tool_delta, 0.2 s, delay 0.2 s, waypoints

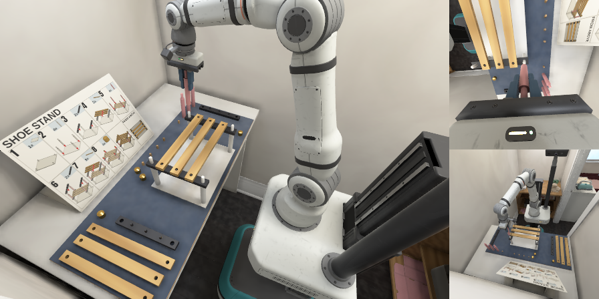R -109 429 693, 0 100 0, -93 0 37, 18. Base. Camera 1572, 4 74 67, 100 -6 0

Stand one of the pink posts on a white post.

R499500501500499500492 B500500500
